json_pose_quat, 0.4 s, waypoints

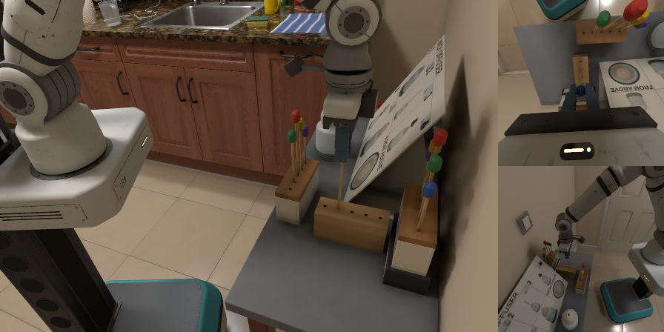R 604 -78 990, 1 0 -100, 37 93 0, 16. Base. Camera 494 -582 1342, -9 80 -59, 99 4 -9
{"arm": {"position": [0.604, -0.078, 0.990], "rotation": [0.005, 0.187, 0.982, 0.000], "gripper": 0.016}, "base": [0.000, 0.000, 0.000]}

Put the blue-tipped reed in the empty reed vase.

{"arm": {"position": [0.601, -0.074, 1.042], "rotation": [0.001, 0.050, 0.999, -0.001], "gripper": 0.000}}
